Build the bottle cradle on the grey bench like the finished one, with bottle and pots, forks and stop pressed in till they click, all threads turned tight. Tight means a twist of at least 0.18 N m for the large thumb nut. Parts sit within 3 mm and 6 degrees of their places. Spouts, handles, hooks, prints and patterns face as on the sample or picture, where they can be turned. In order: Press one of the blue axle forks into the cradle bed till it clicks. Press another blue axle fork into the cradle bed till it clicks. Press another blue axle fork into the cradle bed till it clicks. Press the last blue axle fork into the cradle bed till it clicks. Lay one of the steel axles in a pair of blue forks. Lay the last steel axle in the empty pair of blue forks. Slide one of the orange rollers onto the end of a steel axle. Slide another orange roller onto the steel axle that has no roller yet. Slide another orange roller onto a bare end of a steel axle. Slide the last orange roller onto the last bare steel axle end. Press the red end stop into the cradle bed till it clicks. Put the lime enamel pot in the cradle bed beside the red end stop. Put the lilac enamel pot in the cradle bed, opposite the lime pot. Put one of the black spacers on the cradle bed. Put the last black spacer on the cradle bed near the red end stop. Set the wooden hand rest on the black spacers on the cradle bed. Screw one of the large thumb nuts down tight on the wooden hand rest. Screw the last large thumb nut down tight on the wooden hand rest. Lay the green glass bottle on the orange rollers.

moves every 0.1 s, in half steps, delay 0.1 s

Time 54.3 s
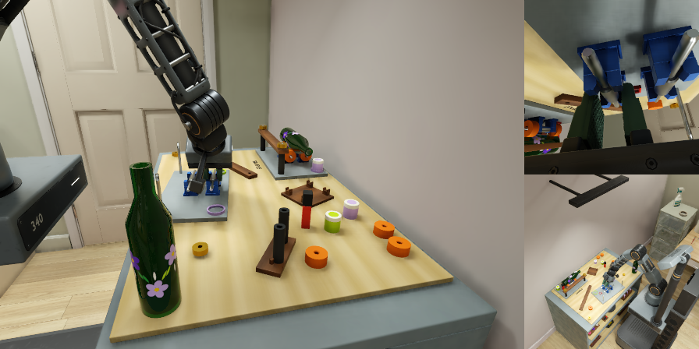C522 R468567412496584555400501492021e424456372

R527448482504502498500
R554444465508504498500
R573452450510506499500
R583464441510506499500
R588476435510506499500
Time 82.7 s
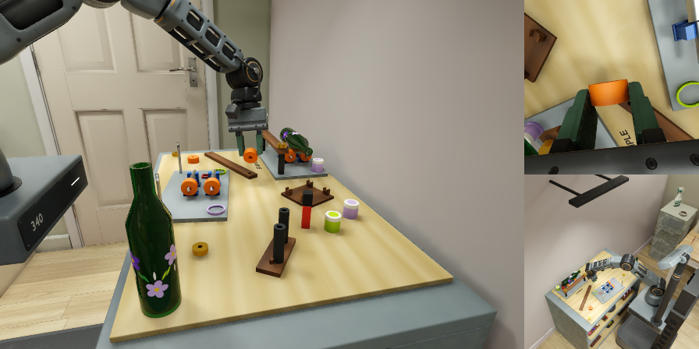C522 R487561428509596472401511505035e424472399

R421532517469486512500
R428532506472486510500
R444528497478490507500
R460522494482492505500
R480514495
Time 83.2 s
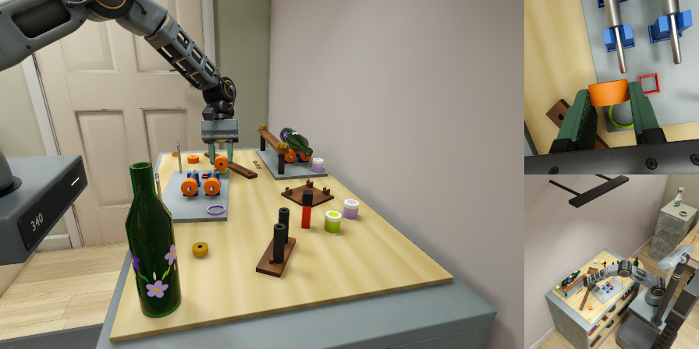C522 R470568431506587451400503493035e420475407

hold
hold
R500498500
R500500500
R500504500
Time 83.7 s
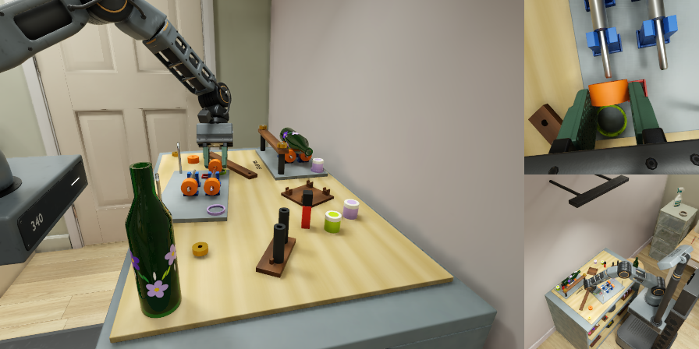C522 R467570431506585448400501491035e419476408

R500508498500500502500
R502508494
R501504490
R501500488
R499498488
